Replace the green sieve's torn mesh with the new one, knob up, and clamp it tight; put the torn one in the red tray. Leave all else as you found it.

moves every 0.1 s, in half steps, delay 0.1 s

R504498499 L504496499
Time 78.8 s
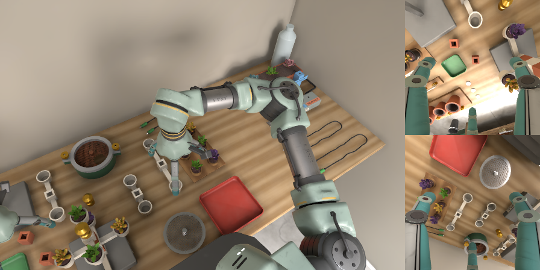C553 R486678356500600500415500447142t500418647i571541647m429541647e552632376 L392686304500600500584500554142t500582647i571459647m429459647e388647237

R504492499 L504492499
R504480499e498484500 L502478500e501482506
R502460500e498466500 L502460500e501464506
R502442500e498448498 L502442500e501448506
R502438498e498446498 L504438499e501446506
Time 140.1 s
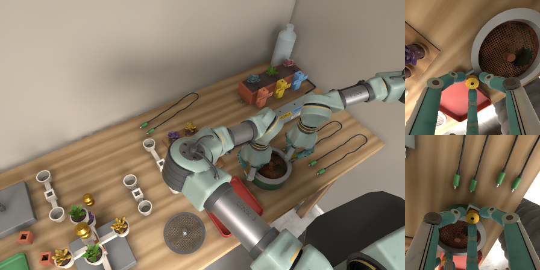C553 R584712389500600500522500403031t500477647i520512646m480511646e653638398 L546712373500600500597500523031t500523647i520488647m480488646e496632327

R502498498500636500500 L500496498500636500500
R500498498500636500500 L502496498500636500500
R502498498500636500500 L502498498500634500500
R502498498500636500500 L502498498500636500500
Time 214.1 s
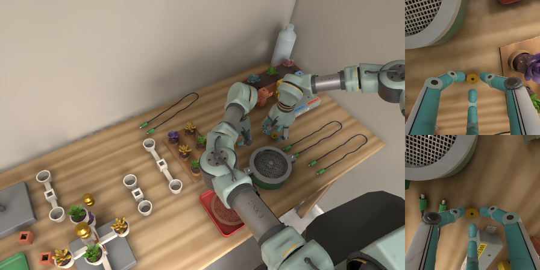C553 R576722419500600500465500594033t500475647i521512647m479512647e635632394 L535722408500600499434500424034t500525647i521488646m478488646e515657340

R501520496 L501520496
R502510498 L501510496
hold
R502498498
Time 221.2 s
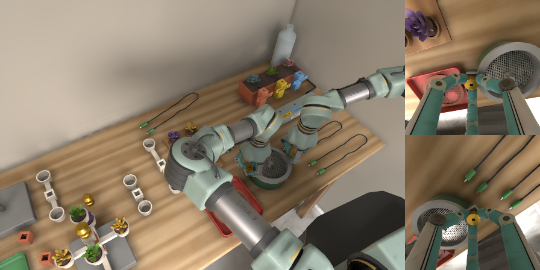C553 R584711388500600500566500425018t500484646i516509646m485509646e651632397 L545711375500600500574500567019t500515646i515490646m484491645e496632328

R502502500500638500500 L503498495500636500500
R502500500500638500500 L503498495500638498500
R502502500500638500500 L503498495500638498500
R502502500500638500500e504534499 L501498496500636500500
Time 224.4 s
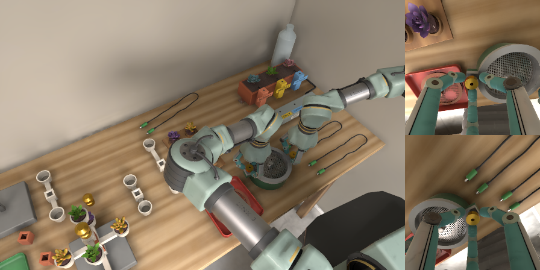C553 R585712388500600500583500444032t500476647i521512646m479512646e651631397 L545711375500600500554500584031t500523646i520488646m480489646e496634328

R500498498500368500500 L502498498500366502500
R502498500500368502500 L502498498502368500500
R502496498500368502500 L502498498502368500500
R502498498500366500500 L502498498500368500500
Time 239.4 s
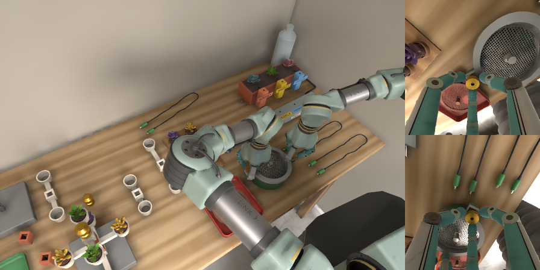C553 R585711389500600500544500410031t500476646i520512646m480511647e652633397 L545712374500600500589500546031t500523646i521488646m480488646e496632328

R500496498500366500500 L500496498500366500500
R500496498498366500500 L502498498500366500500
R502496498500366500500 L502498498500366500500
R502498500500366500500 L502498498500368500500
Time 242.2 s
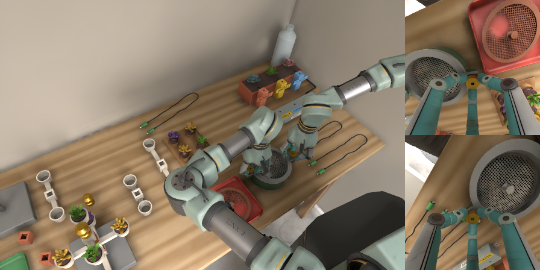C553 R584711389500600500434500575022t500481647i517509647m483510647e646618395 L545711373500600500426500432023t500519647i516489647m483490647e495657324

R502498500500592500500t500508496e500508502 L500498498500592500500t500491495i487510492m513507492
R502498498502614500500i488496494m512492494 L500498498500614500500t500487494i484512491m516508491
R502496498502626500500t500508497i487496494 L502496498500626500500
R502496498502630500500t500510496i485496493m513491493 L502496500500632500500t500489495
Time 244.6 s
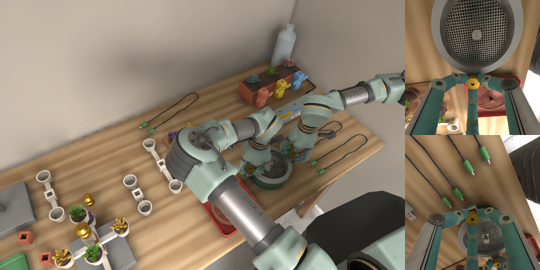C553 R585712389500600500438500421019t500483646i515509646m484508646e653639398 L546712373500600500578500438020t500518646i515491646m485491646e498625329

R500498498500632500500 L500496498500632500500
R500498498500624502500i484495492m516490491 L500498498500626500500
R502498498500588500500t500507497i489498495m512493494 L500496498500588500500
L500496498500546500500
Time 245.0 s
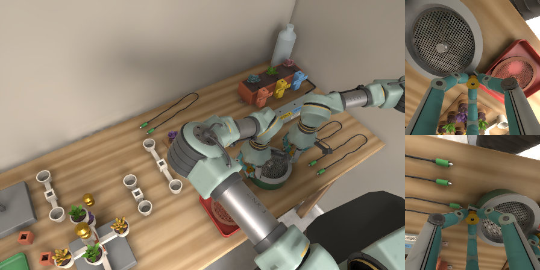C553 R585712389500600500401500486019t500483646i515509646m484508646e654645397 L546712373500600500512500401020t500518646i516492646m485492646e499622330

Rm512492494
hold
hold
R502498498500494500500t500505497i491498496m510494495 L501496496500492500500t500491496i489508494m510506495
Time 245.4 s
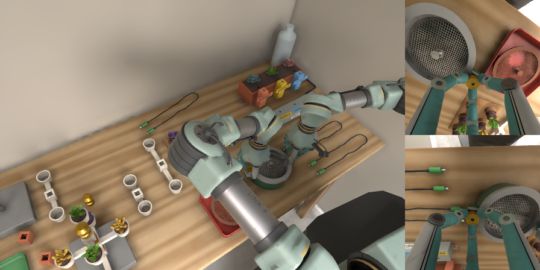C553 R585712389500600500400500498020t500483646i515509646m484509647e654647397 L546712373500600500500500400020t500518646i516492646m485491646e500621330

R500498498500486500500t500502499i497499499m503498499 L501496496500484500500t500497498i496503498m504502498
R500498498500464500500t500499500i501500500m499500500 L501496496500462500500t500501500i501500500m499500500
R500498498500438500500t500498500i502501500m498501500 L502496498500438500500t500502500i502499500m498499500
R500498500500406500500t500497500i503502500m498502500 L502498498500408500500t500503500i502498500m497499500
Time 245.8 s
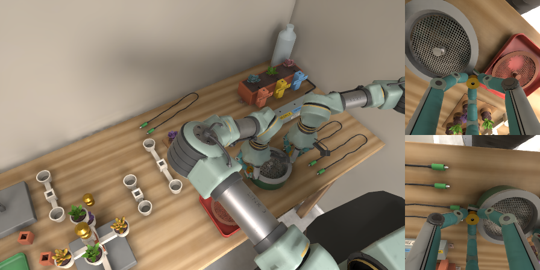C553 R585712389500600500401500485022t500481646i516510646m482509647e654646397 L546712373500600500514500401022t500520646i517492647m485490646e500621330

R500498500500384502500t500497500i503502500m498502500 L502498498500384500500
R500496498500372500500i502501500 L500498498500370502500m498500500
R502496498500368500500t500498500 L502498498500366502500i502499500
R502496498500366500500i501500500 L499498496500366500500i502499500m498499500
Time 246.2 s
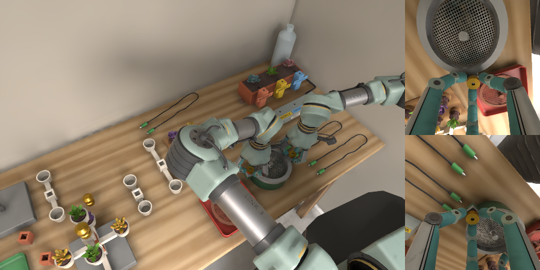C553 R584712389500600500433500426028t500478646i519511646m480511647e653642397 L546712373500600500573500432027t500523646i519490647m482490646e498624329

R502498498500366500500t500499500i502500500m500501499 L502496498500364500500t500501500i502499500
R500496498500364500500m500501500 L500498498500364500500i501499500
R499498496500364500500t500499501 L502498498500364500500t500501501
R500496498500366500500 L502498498500364500500m499499501
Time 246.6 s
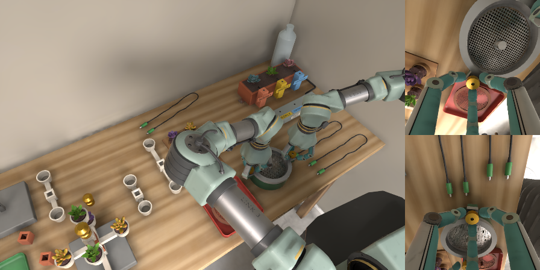C553 R584712389500600500508500400030t500477646i520511646m480512647e652636398 L545712373500600500600500507030t500523646i521489647m480489646e497628329

R502498498500366500500i500500501 L502498498500364500500
R502496498500366500500 L502496498500364502500
R502498498500364500500 L500498498500366502500
R502498498500366500500 L502498498500366502500
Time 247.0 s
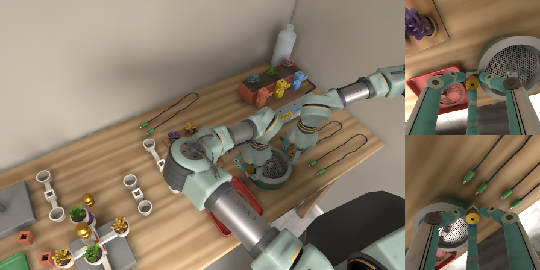C553 R584712389500600500578500437031t500476647i521512647m480512647e651631397 L546712373500600500563500578032t500524647i521489647m479488647e496632328

R502498498500366500500 L502498498500366500500
R502496500500366500500 L502498498502364500500
R502496498500366500500 L502498498500364500500
R502496500500366500500 L502498498500364500500
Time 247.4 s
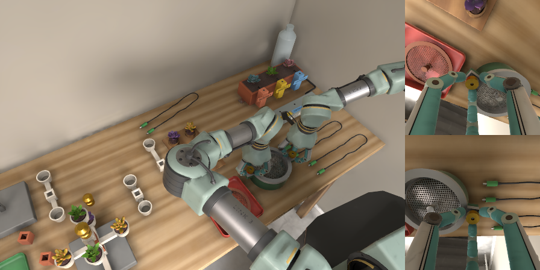C553 R584712389500600500599500513031t500476647i520511647m480512647e649627397 L545712373500600500487500599032t500524647i521489647m479488647e495638327

R502498498500366500500 L502496498500364500500
R502498500500364500500 L500498498500364500500
R502498498500364500500 L502498498500366502500
R500498498500364500500 L502498498500366500500
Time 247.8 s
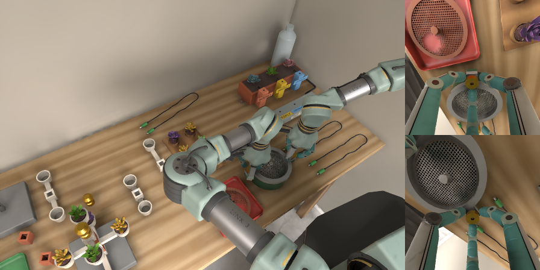C553 R585712389500600500559500581031t500476647i520511647m480512647e648623396 L546712373500600500418500558032t500524647i521489647m479488647e494643326

R502496498500366500500 L502496498500366500500
R502498498500366500500 L502496498500364500500
R502496498500366500500 L502498498500364500500
R502498498500366500500 L502498500500364500500
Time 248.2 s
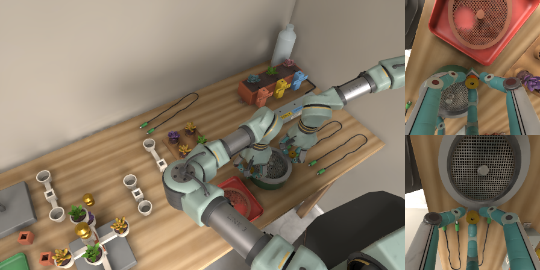C553 R584712389500600500482500598031t500476647i520511647m480512647e647620395 L545712373500600500402500480032t500524647i521489647m479488647e494650325

R500498498500372500500 L502498500500372500500
R502498498500410500500 L502498498500410500500
L502498498
hold
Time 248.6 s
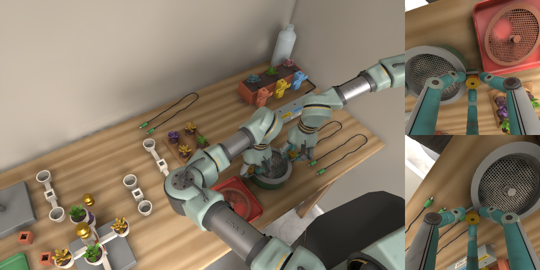C553 R584712389500600500424500565031t500476647i520511647m480512647e645617395 L546712373500600500436500423032t500524647i521489647m479488647e495656324

R502498498500498500500 L502498498500498502500
hold
hold
Rt500505500i495498500m504497500 L500496498500502500500t500495500i496502500m504503500
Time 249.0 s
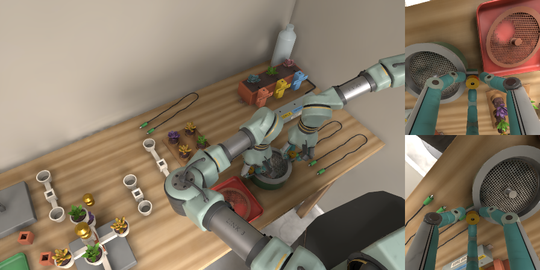C553 R584712389500600500422500563031t500476647i520511647m480512647e645617395 L546712373500600500438500421032t500524647i521489647m479488647e495657324

R500496498502502500500t500506500i495497500m505497500 Lt500494500m505503500
R500496498502506500500t500506500i495497500m505497500 L500498498500504500500t500494500i495502500m505503500
R502496498500508500500t500506499i495497499m506497499 L502498498500508500500t500494500i495502500m505503500
R502498500500516500500t500503499i497499499m503499499 L502498500500516500500t500499500i500500499m505503500
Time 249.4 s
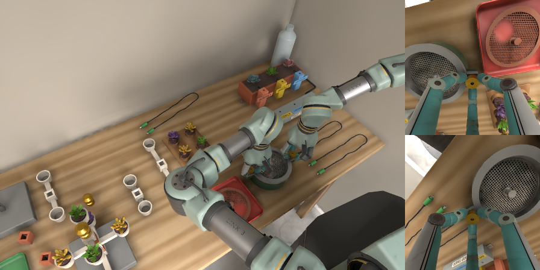C553 R584712389500600501424500565022t500481647i517509647m483510648e645617395 L545712373500600500437500422023t500519647i518490647m483490647e495657324

R502498500500524500500t500508496i490495495m510494495 L502498500500526500500t500495497i495503497m506503497
R500498498500544500500t500513493i482490490m517489490 L502498500500544500500t500489494i487508493m513507492
R500498498500566500500t500517491i478488486m521487486 L502498498500566500500t500486494i484510492m515508491
R500496498500592500500e502508502 L502496498500592500500i486510493
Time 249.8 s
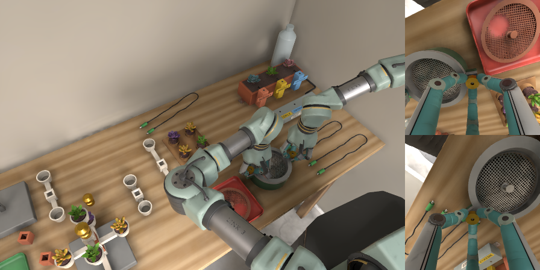C553 R584712389500600500436500577019t500483646i515508647m484509647e645618395 L546712373500600500424500435020t500518647i516490646m485492647e495655325

R502496498500612500500i479490488 L504496499500612500500
R502496498500622502500i479491488 L504496497500626500500t500488494
R502496498500628502500m520487488 L504496497500630500500
R502496498500628500500 L504498497500632500500
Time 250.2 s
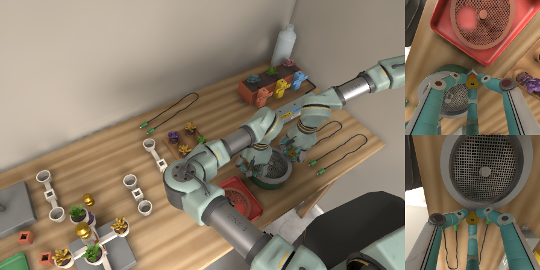C553 R584712389500600500497500600018t500483646i515507646m485509646e646619395 L546712373499600500400499497020t500518647i516490646m485491647e495650325

R500496498500628500500 L504496497500630500500
R500496498500628500500 L504496497500632500500
R500496498502628502500 L503496495500632498500
R500496498500628500500 L503496495500632500500i487510493
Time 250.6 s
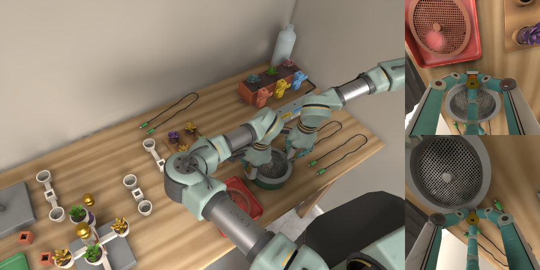C553 R584712389500600500568500574018t500483646i515508646m484510647e647622396 L546712373499600500427500569020t500518647i516490646m486492646e494644326

R500496498500628500500 L501498496500630500500
R500498498500628500500 L501498496500630500500
R502498498502628502500i479491488m520486487 L502498498500630500500
R502498498502628502500e505522503 L502498498500632500500
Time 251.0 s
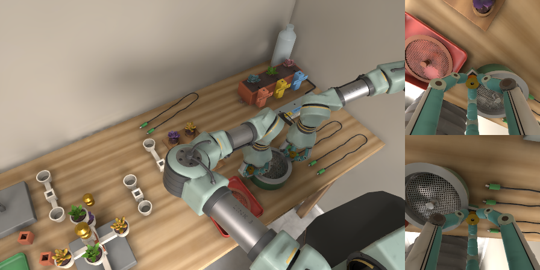C553 R584712389500600500600500505018t500484646i515508646m484510647e649626396 L546712373500600500498500600020t500518647i516490646m486491646e495638327

R502498498500628502500 L502498498500632500500m513508492
R500498498500628500500 L499500496500632500500t500487494i486511492m514509492
R500500498500628500500 L500500498500632500500
R500500498500628500500 L500500498500630498500
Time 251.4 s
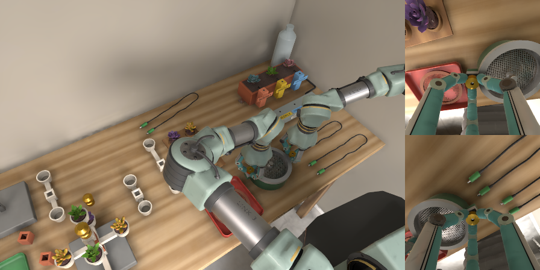C553 R584712389500600500575500434018t500484646i515508646m484509647e650630397 L546712372500600500570500572019t500517646i516490646m486491646e496633328

R500500498500628502500 L500500498500630498500t500486493i484513490m515511490
R500500498500630502500 L500500498500630500500t500484493i482514489m517512489
R500500498500630500500 L500500498500632500500t500483492i481514488m518513488
R500500498500628500500t500515493i478492488m519486487 L500500498500632500500i482514488
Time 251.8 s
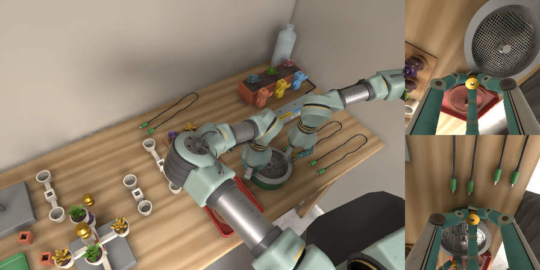C553 R584712389500600500507500400018t500484646i515508646m485509646e652635397 L546712372500600500600500501019t500517646i516490646m486491646e497628328

R500500498500626500500 L500500500500630500500
R500500498502622500500e502528500 L500500500500624500500
R500500498502616500500 L500500500500616500500
R500500498500604500500 L500500498500606500500i484516489m520510488
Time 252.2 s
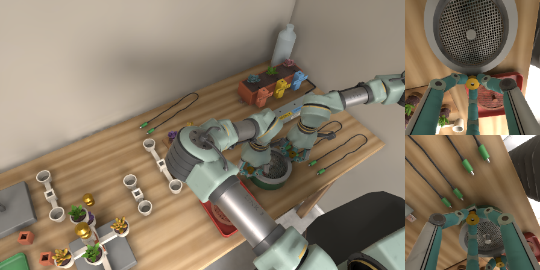C553 R585712389500600500437500422018t500483646i515508646m485510646e653640398 L546712373500600500573500431019t500517647i515490646m484493646e498624329

R502500498500594500500i477494487m519485487 L500500498500594500500
R502500498500582500500 L500500498500582500500
R502500498500572500500m518483488 L500500498500572500500m522508488
R502500500500560500500i475496488m517482488 L498500498500560500500
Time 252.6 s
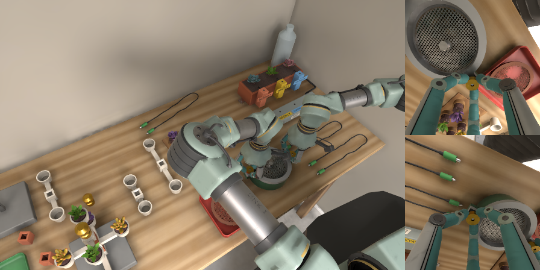C553 R584712389500600500406500467018t500484646i517507646m486511646e653644397 L546712373500600500526500403019t500516646i514492645m482494647e499622330

R502500500500548500500 L498500498500546500500i486513490m524507487
R502500500502530500500i474497487m515480487 L500500498500528500500
L500500498500514500500
Ri475493486m513479488 Lt500485492m526506487
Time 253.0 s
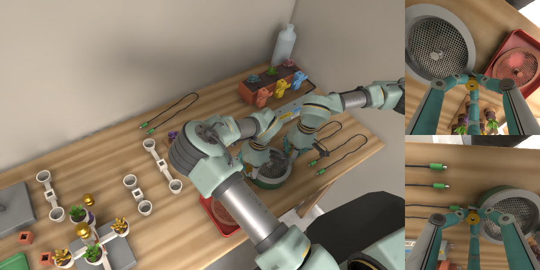C553 R584712389500600500400500492018t500483646i515511647m488512646e654647397 L546712373500600500500500400019t500516646i514491645m482494647e500621330

Ri477490487
hold
Rt500512495i483492491m512487492 Lt500489495i488510493m520504491
Rt500504499i494497498m503494498 Lt500496499i496504498m507502498
Rt500499500i500501500m499500500 Lt500501500i501500500m499500500
Rt500498500i501502500m498501500 Lt500502500i502500500m498499500
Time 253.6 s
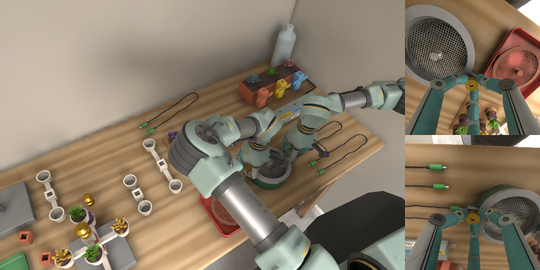C553 R584712389500600501400500493019t500483647i514511647m488512646e654647397 L545712373500600500499500400019t500516646i514490646m482494647e500621330

R502500500t500497500i502502500m497501500 Lt500503500i503499500m497498500
Rt500496500i503502500m496501500 Lt500504500i503499500m497498500
R502496498t500488499i511505499m487504500 L502496498t500513500i511494500m490492500
R502486498t500488499i515507499m487504500 L502484498t500514500m492492500
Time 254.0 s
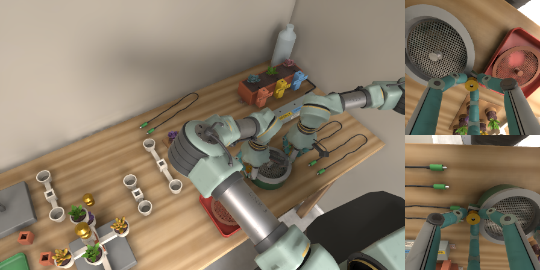C553 R584712389500600501400500493025t500479647i517512647m485514646e654647397 L545713373500600500499500400026t500519647i517489646m479492647e500621330

R500468498i516506499m489503500 L502466498i509495501m494493500
R500442500500498500500i506502500 L499440494500498502500
R499418504500494500500i500499501m497500501 L494418489500494502500m500498500
R497400517500486500500t500499501 L479402476500486500500
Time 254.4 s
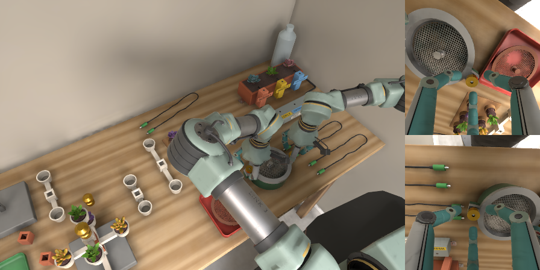C553 R584708389500600501400500493051t500468646i531518646m473517646e654644397 L545708373500600500499500400049t500533647i527484647m471485647e500618329

R494394530500476500500 L464396465500476500500i501500500
R492404540498470500500 L453406453500470500500
R492422540498468500500 L451422451500468500500
R495444534500474500500 L460444457500472500500
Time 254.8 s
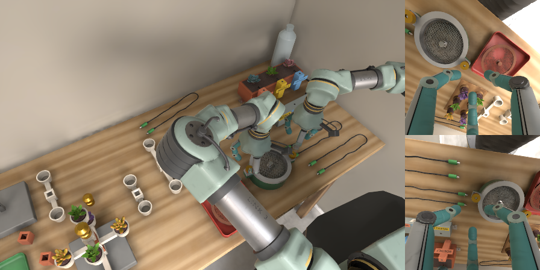C553 R584691394500600500402500481051t500467647i529517647m471517647e654632397 L540691368500600500511500401050t500533647i528483647m471484647e495607320

R497460523500480500500 L471460469500480500500
R499478513 L486478482
hold
hold
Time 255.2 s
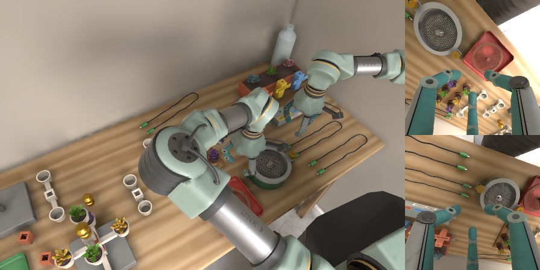C553 R583683399500600500405500468051t500467647i529517647m471517647e653626397 L534683362500600501524501403050t500533647i528483647m471484647e490603311

hold
hold
hold
hold
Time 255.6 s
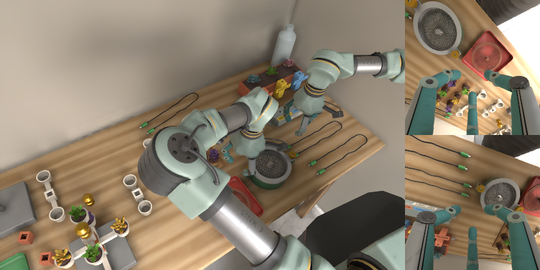C553 R583683399500600500405500468051t500467647i529517647m471517647e653625397 L534683362500600500524500403050t500533647i529483647m471484647e490602311

hold
hold
hold
hold
